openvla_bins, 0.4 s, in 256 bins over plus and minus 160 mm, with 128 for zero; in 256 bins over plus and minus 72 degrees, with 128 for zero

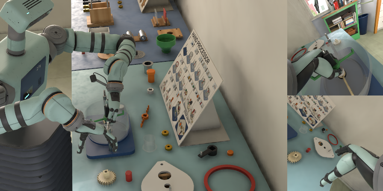R -135 154 1334, 4 84 55, 99 -10 8, 81, tips 13 -10 103, 18 89 104, 3 89 105. L -135 96 1718, -30 86 41, -35 -50 80, 11, tips 13 -27 104, 20 -51 105, 6 -51 105. Base. Camera 1082, -4 -84 -55

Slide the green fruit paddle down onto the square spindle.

128 128 128 128 128 128 255 128 128 128 128 128 128 128 128 128 128 128 128 129 128 127 25 128 129 128 128 128 128 128 127 129 128 128 128
